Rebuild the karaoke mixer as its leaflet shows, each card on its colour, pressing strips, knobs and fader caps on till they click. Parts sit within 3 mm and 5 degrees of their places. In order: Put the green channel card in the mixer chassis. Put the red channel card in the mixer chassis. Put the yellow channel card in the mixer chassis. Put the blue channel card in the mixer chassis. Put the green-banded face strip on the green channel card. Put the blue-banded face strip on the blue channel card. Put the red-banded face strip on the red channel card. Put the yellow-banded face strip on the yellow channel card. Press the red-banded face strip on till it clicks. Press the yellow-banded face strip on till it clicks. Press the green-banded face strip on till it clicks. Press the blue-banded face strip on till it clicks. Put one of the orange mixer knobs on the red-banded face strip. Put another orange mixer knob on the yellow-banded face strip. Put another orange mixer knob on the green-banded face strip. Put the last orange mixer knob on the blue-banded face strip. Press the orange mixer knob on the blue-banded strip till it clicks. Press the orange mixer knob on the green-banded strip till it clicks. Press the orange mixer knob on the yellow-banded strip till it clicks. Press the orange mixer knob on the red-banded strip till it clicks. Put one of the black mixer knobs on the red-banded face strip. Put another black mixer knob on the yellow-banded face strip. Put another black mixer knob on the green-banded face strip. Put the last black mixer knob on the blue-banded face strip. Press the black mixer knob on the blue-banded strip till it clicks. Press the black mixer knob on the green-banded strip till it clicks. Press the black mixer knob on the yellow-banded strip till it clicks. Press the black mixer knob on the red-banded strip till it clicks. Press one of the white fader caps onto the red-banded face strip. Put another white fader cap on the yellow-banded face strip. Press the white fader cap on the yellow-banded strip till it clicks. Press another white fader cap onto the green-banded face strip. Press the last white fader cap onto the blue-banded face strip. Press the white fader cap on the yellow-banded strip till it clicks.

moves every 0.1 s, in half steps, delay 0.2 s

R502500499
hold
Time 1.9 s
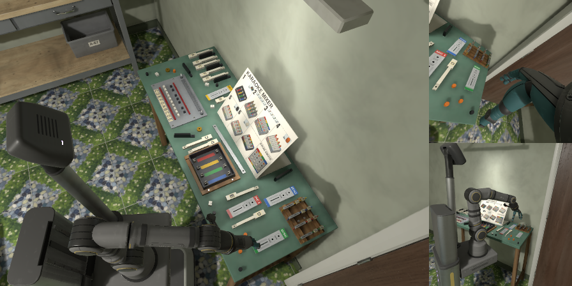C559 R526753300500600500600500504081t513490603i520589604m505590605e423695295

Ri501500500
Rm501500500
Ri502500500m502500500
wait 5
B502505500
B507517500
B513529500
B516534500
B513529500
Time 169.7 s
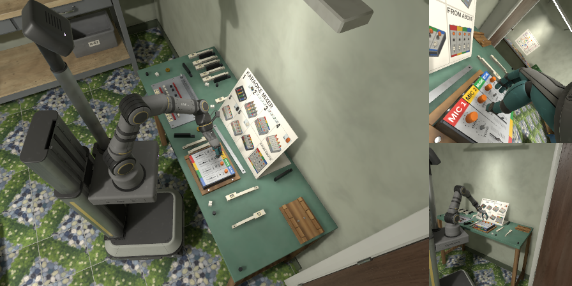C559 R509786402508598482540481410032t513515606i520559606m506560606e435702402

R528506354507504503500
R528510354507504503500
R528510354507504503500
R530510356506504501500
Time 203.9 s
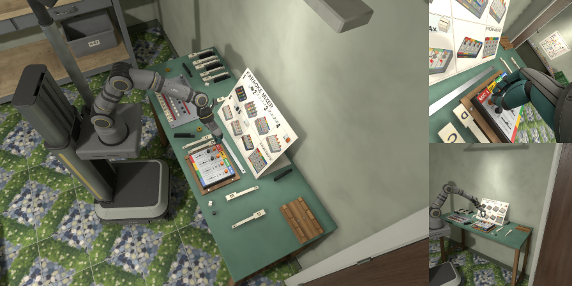C559 R507785416500600501554501416007t513529604i520546605m504550605e419705442

R501526381498524501500
R500540422498516501500
R499540461499508498500
R499528484
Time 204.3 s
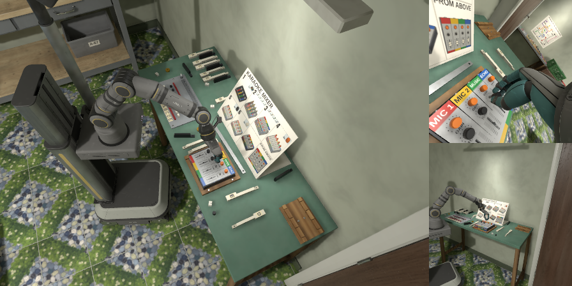C559 R507789398499600500543501410007t513529604i520546605m504550605e424708437

hold
hold
hold
R500500500
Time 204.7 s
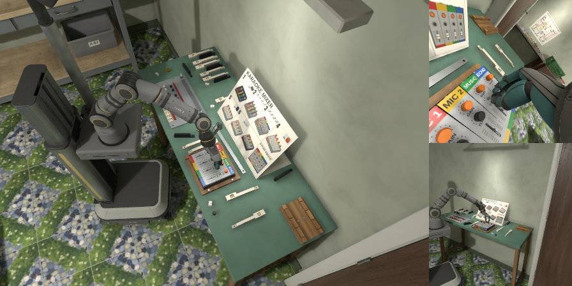C559 R507792397500600500542500409007t513529604i520546605m504550605e425710437

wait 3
R501500502t499511496m501493496
hold
hold
R500500500
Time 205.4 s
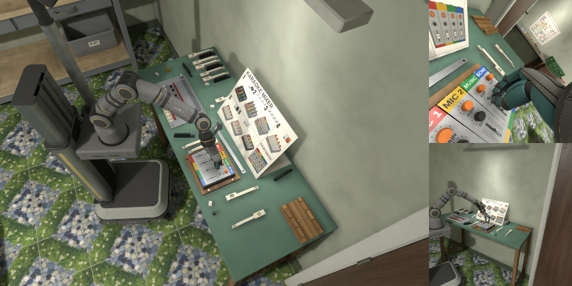C559 R507792397500600500542500409007t512529604i520546605m505550605e425710437

hold
hold
R503506501
R504512500t501512496i499496499m499492497
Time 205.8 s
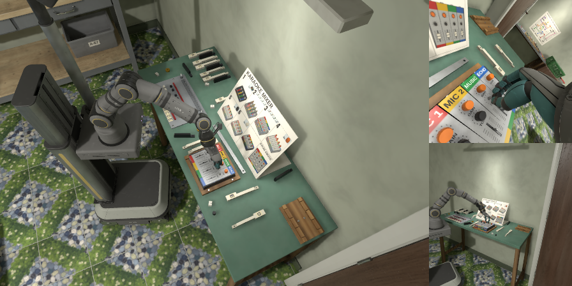C559 R507792397500600500542500409007t511529604i520546605m506551604e425710437

R506518498
R504520500
R503516501
R500510500
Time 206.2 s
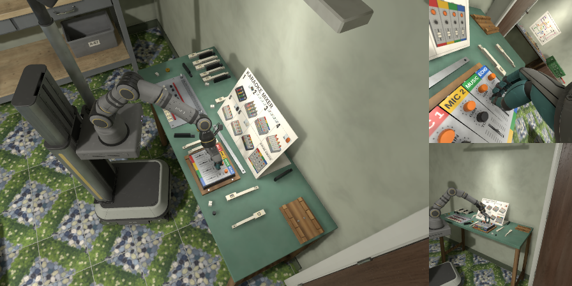C559 R508794397500600500542500409007t511529604i520546605m505551605e427711437

hold
Rt502512496
hold
hold
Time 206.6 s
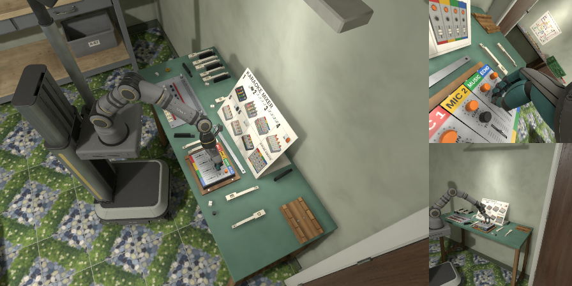C559 R508795397500600500542500409007t512529604i520546605m505550605e427711437

R500500500t501506498i499498499m500496498
R500502500t499500500i500499500m500501500
Rt499499500i500501500
R500504500t499499500i500502500m500502500
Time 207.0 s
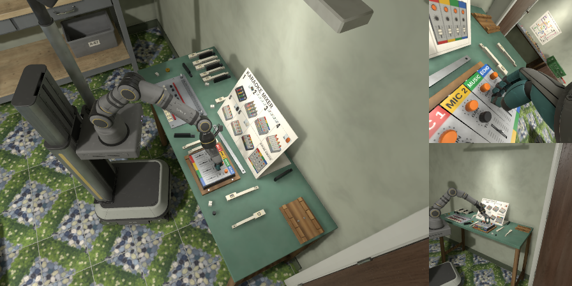C559 R508795397500600500542500409008t512528604i520546605m505551605e427711437

Rt500498500i500502500m500502500
R500498500t500497500i500503500m500503500
R501476497t500492500i500512500m500507500
R500456493t501494500i500511500m500506500
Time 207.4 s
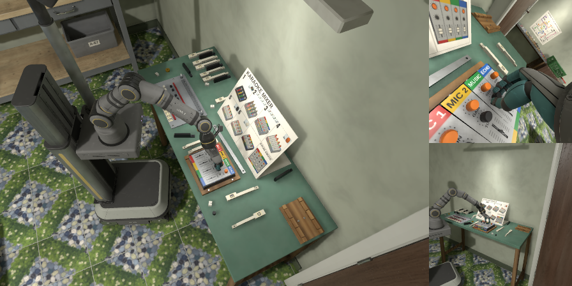C559 R508796397500600500542500409014t512525604i520549605m505554605e427711437

R499446461501498502500
R495452425501494502500
R495472392501492502500
R494492374500492500500
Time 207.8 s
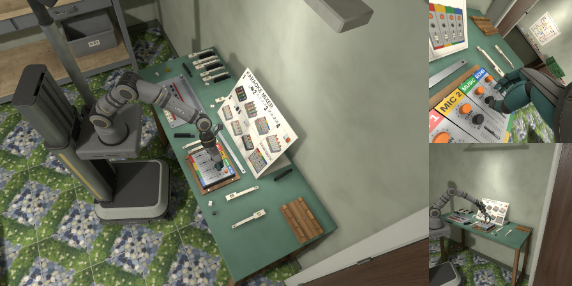C559 R507789393500600500543500410027t512520604i520559605m506559605e425710435

R495510368500490500500
R493520365499490498500
R493526365499490498500
R492530368499490498500
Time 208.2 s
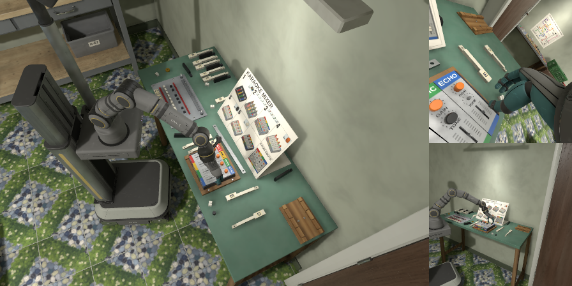C559 R506789373499600501548501412027t512520604i520559605m506559605e426713426

R492540375500490500500
R493546388500492500500
R496548415499494498500
R496546446
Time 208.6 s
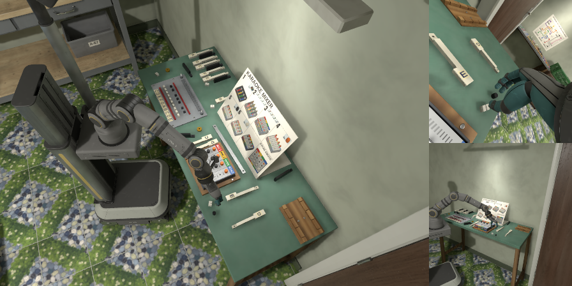C559 R505795353499600501552501415027t512520604i520559605m506559605e428720414

R499532472
hold
hold
hold
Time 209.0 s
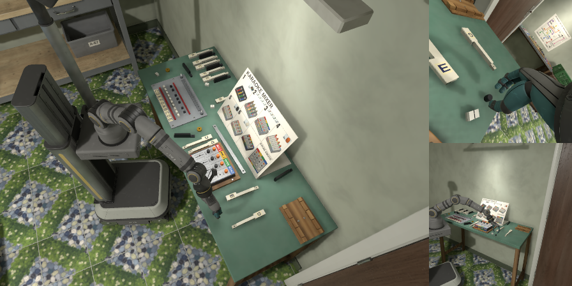C559 R505801346500600500554500416027t512520604i520559605m506559605e429725410

hold
R500514500
R500528500
R500538500e505516492
R501538502
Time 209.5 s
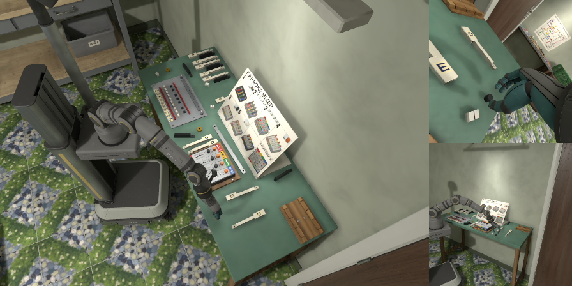C559 R505802346500600500554500416027t512520604i520559605m506559605e429726410

R499526503
R501514502
hold
R500502500
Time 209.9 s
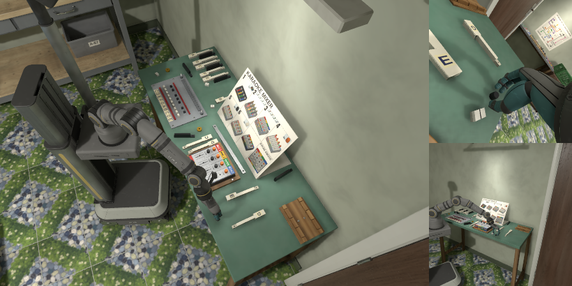C559 R505807347500600500554500416027t512520604i520559605m506559605e430728409

hold
hold
Rt500502500i500497500m500498500
Rt500504500i500495500m500495500
hold
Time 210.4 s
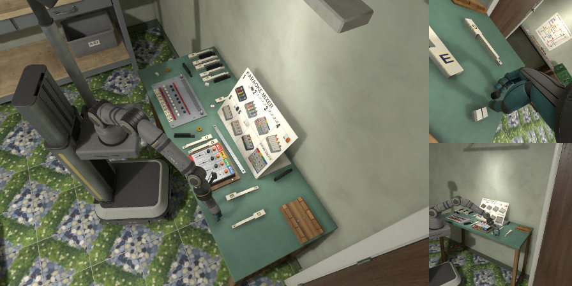C559 R505808347500600500554500416025t512521604i520558605m505559605e430728409

Rt500504500i500495500m500495500
Rt500503500i500495500m500495500
Rt500503500i500495500m500495500
Rt500503500i500495500m500495500
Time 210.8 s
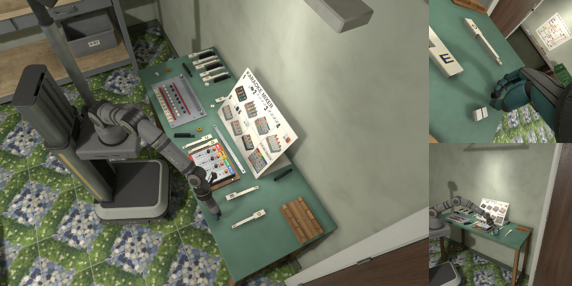C559 R505808347500600500554500416015t513525604i520552605m505552605e430728409

Rt500503500i500495500m500495500
Rt500499500i500494500m500495500
Rt500502499i499498499m500499499
Rt501508497i499497498m500498498
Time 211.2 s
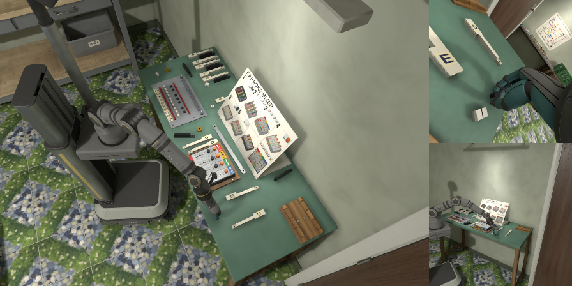C559 R505808347500600500554500416011t512525605i521547606m506548606e430728409

Rt502515496i498497498m499497498
R500496500i499495498m499496498
R500474500m499495498
R500448500t501511497i499493498m500494498
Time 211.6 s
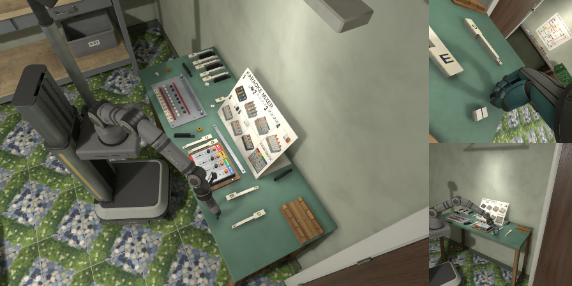C559 R505808347500600500554500416008t513528604i520548605m505549605e430728409

R500414504m500494497
R501392513
R506392543500504500500
R511410578500506500500
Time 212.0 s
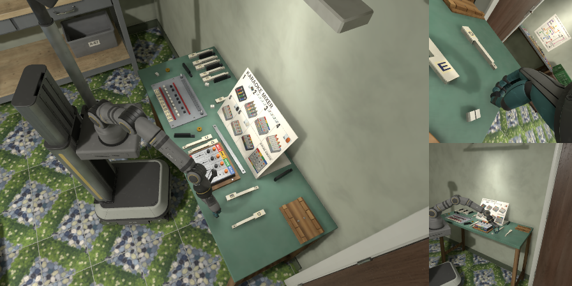C559 R505795347500600500554500416007t513528604i521548605m505548605e427724410

R516440608500510500500
R518466626501512502500
R521486634501514502500
R519498635501514502500
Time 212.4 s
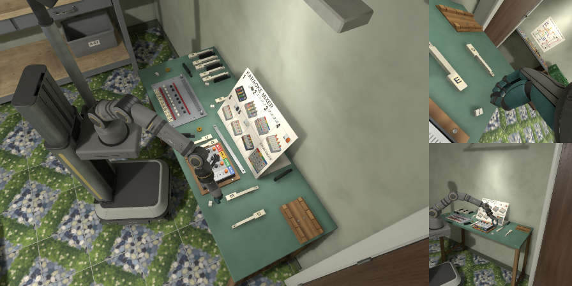C559 R507785364500600500549500413007t513528604i521548605m505548605e426716419

R519510630500512500500
R517522617500510500500e510492550
R513534584500508500500e513502532
R507540548
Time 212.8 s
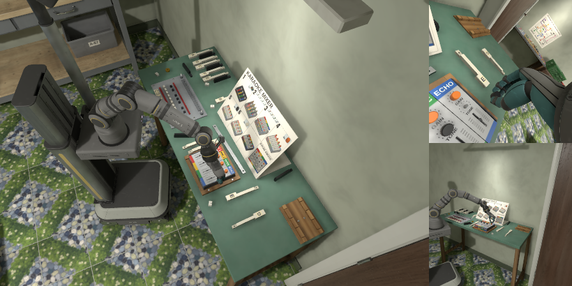C559 R511787384500600500543500410007t513528604i521548605m505548605e427713430

R504532521
R502520506
R501508502
hold
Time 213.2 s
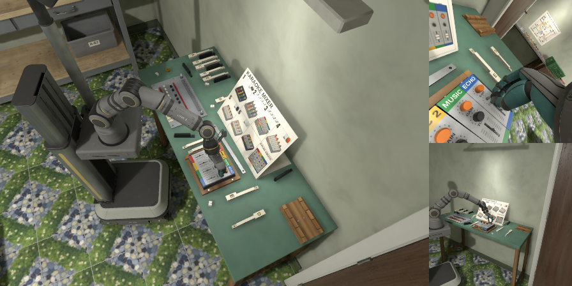C559 R511792388500600500542500409007t513528604i521548605m505548605e429714432

hold
R502504499
R502508496
R502516496
R501518497
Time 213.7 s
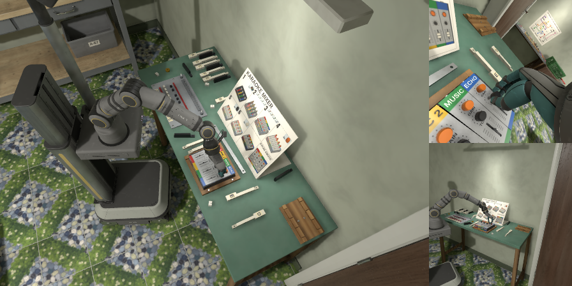C559 R512793388500600500542500409007t513528604i521548605m505548605e429714432

R502516499t500512496i498493497m500495498
hold
hold
hold
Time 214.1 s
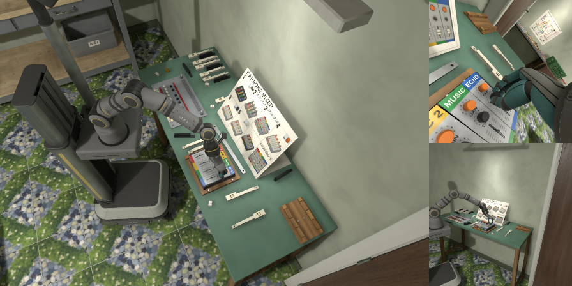C559 R512795387500600500542500409007t512528604i520547605m505548605e430715432

hold
R500500500t501506498i499497499m500497499
R500502500t501500500i500500501m500499500
Rt500499500i500501500m500501500
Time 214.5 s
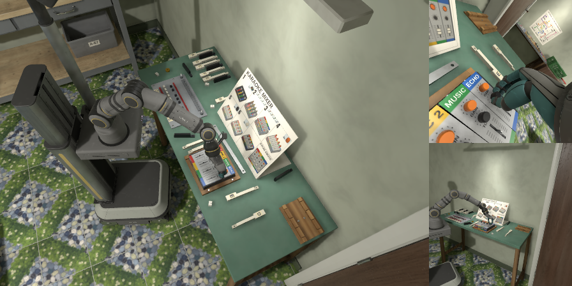C559 R512795387500600500542500409008t511528604i520548605m505549605e430715432

R500504500t500499500i500501500m500502500
Rt500498500i500502499m500503500
R499500498t500498500i500503500m500503500
R499486498t500493500i500511500m500510500
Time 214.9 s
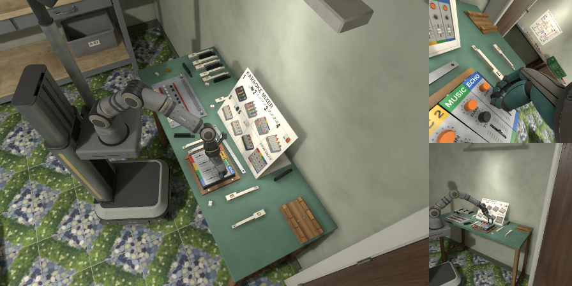C559 R512796387500600500542500409013t512525604i520550605m505551605e431715432

R499472498t501494500i500509500m500508500
R501462497497500499500t501496500
R501460494493500497500
R502470489483500492500
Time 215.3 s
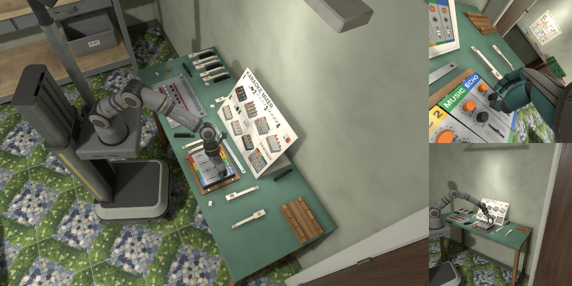C559 R512792387500600499542499409027t512520604i520559605m505559605e430714432

R504482483474500488500
R504494481470500486500
R505500482473500487500
R504500488482500490500
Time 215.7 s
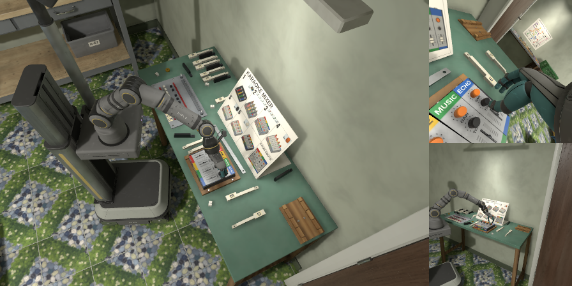C559 R512789385505599488542487410027t512520604i520559605m505559605e429713435

R503500493
hold
hold
hold
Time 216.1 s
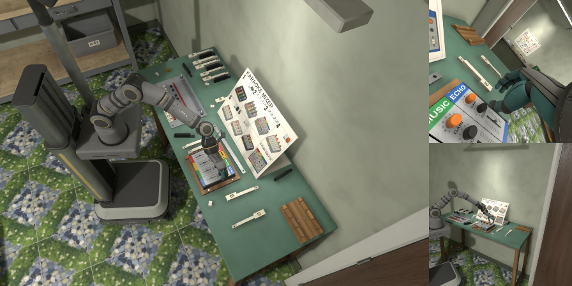C559 R513789383509598481541479411027t512520604i520559605m505559605e430713438

R499510498
R499520498498500501500
R498524501
R498522504
R496520505
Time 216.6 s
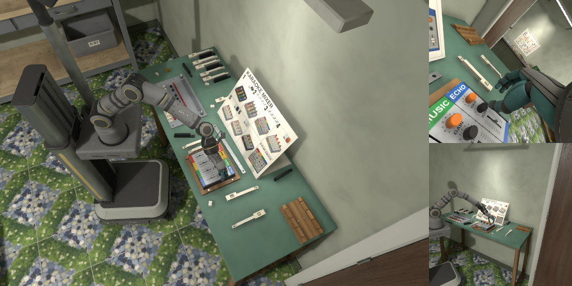C559 R513791383509598480541478411027t512520604i520559605m505559605e431714439

R496520505
R497518502500500500500t500497501
hold
Rt500493502
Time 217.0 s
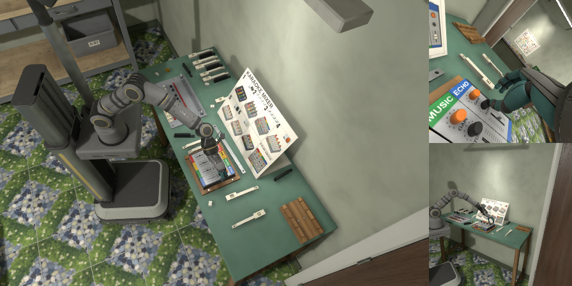C559 R512792384509598480541478411022t512525603i520559605m505559605e431714439

Rt500491502
R501514497t500490502
Rt500489502
R501512497t500488502
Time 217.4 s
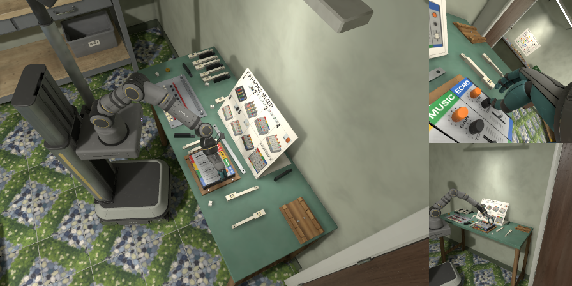C559 R512793384509598480541478411022t513525603i520559605m505559605e431714440

R502498499t500487502
R499484503t500486502
R491478523t500487502
R480478543
R477492550t500502500
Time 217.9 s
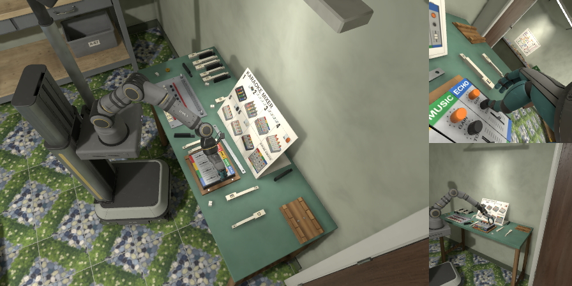C559 R511791385509598480541478411035t513512605i520559605m505559605e430713440

R480508543t500507499
R486518530t500508499
R490520518
R494520509
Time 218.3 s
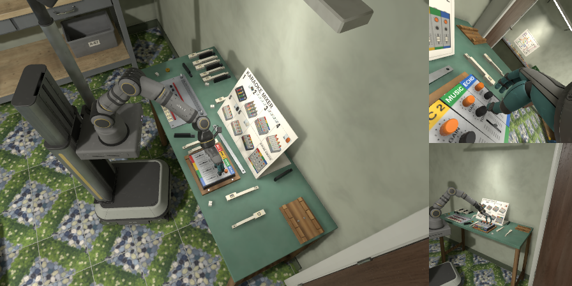C559 R509791392509597480541478412029t513517605i520559605m505559605e427711443

R496520505
R497520502t499498500
hold
Rt498494502
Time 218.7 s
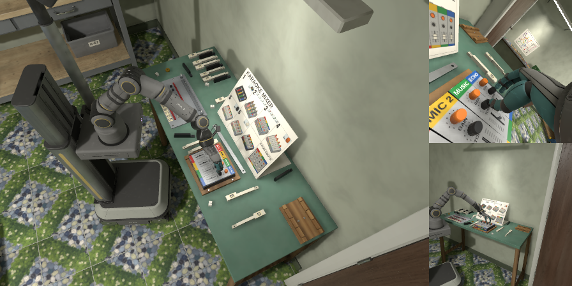C559 R508792393509598480541478411023t514524603i520559605m505559605e427711444

Rt497492502
Rt497491503
R502514496t497490502
Rt497488502
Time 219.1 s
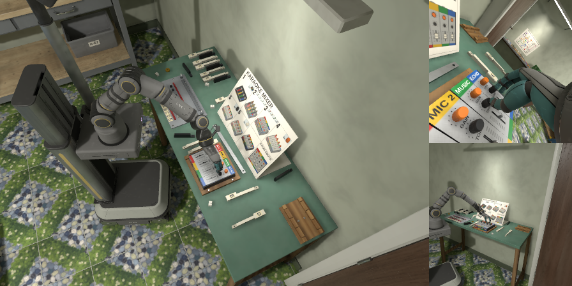C559 R508792393510598480541478411022t514525604i520559605m505559605e427711444

R502512496t497487502
R501498497t497487502
R498484501t497486502
R490480521t497487501
R479480542t498490501
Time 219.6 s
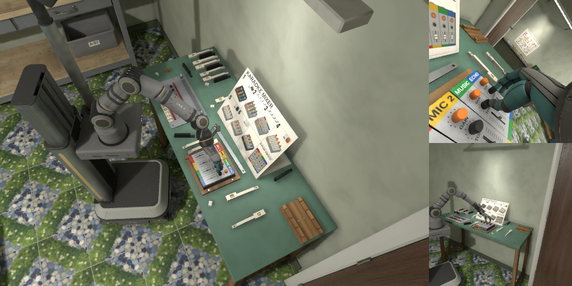C559 R508792393509598480541478411027t513519605i520559605m505559605e427710444

R477492550t501503499
R478508544t502507499
R486518530t502508499
R490522518
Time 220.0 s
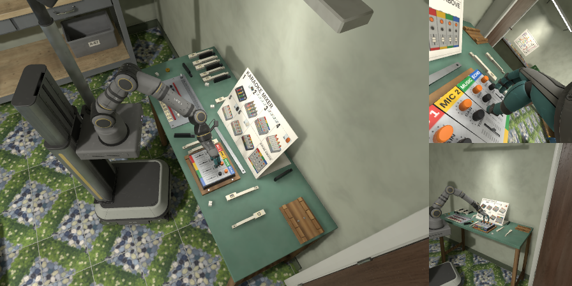C559 R505790400509597480541478412033t512514605i520559605m505559605e423708447

R495522510t500503500
R496520505t500501500
R498520501
Rt500496501
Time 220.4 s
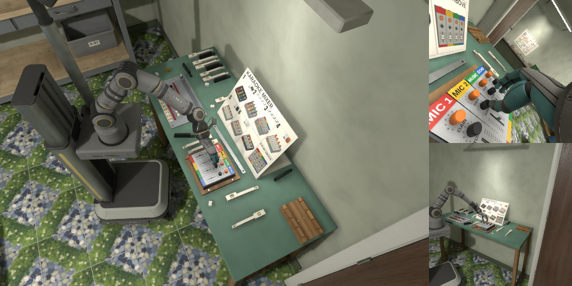C559 R503792403509598480541478411024t512523604i520559605m505559605e423708448

hold
Rt500493502
Rt500492502
Rt500491502
R501512497t500490502
R501498497t500489502
R501484502t500488502
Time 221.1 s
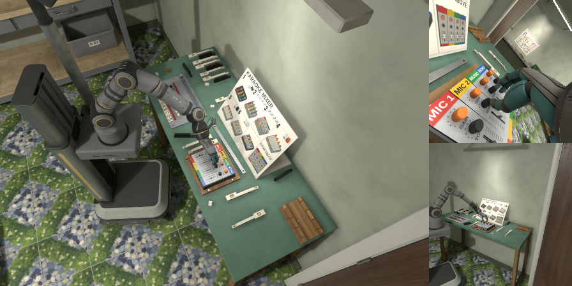C559 R503792403509598480541478411023t513524604i520559605m505559605e423708448

R492480521
R483480544t499492501
R477492550t499502500e475484506
R478508544t500506499
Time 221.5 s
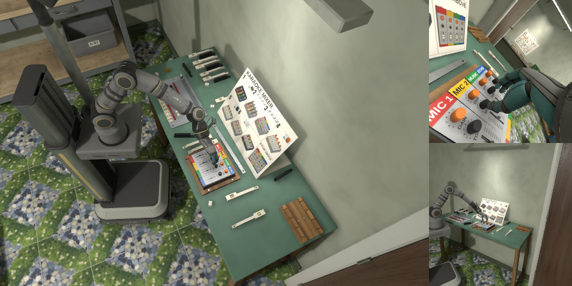C559 R502790405509598480541478411034t513513606i520559605m505559605e421706449

R485518528
R490522518
R494520509
R496520505
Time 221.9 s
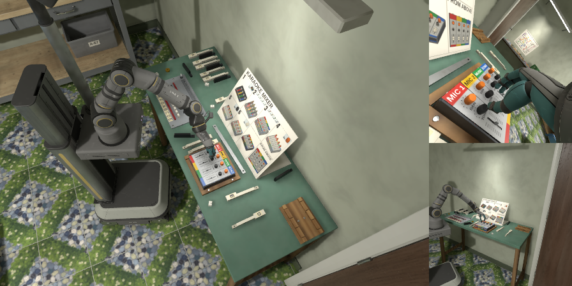C559 R499792411509597480541478412028t513519605i520559605m505559605e419705450

R498520501
R500518500
Rt499494501
Rt499493502
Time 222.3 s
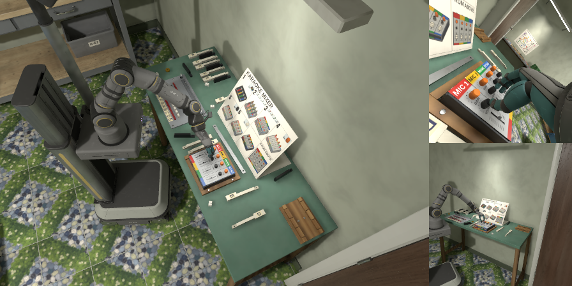C559 R499792412509598480541478411023t513524603i520559605m505559605e419705450

Rt499492502
Rt499491502
R501510497t499493502m500499500
R501490502i500499500
R503470512501502502500t499492502
R504458547503506501500
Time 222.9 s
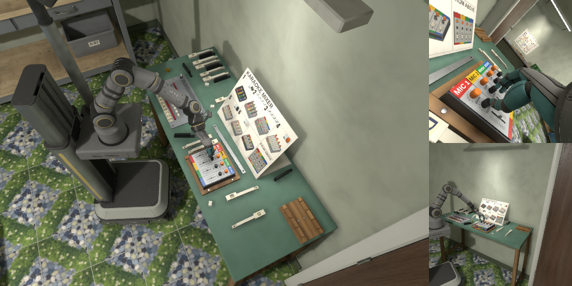C559 R499792413509598480541478411024t513522604i520559605m505559605e419705450

R506456584507510500500t499498500
R504474616508514502500t500502499
R507490631511516502500
R507504638512518504500
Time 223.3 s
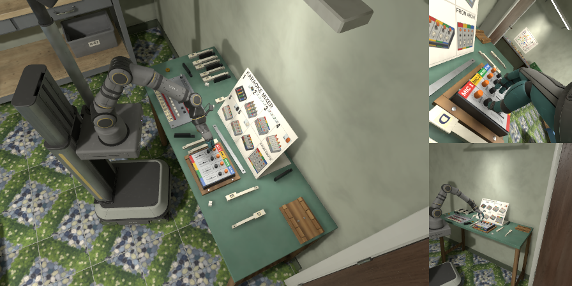C559 R499786423508598482537481409028t512518605i520558605m505559605e417704451

R506512641512518504500t500501500
R506514641512518504500
R505516639511518502500
R505516639511516502500
